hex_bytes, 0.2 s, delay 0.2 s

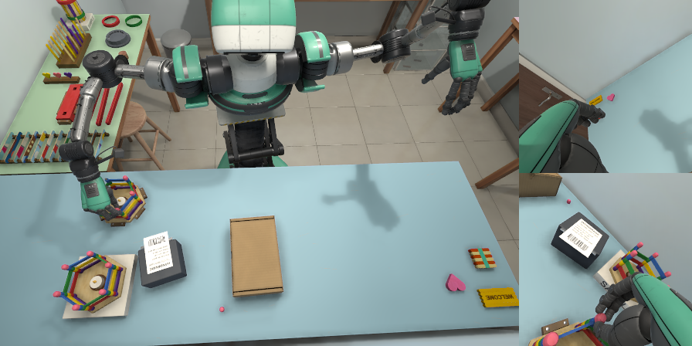R -458 808 307, 0 100 -2, 28 -2 -96, 7, tips 16 36 124, 24 59 125, 6 57 125, -10 43 56, -22 42 51. L 492 512 530, 0 100 -1, -20 1 98, 96, tips 15 12 123, 21 -106 124, 4 -106 125, -13 -107 122, -28 -104 102. Base. Camera 912, 1 88 48, 100 -1 0

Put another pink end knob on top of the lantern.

800800800800800800E168047E57FE8048257FE80181C7FB800800800800800800800800800800800800000800800800800800800800800800800800800800800800800800800
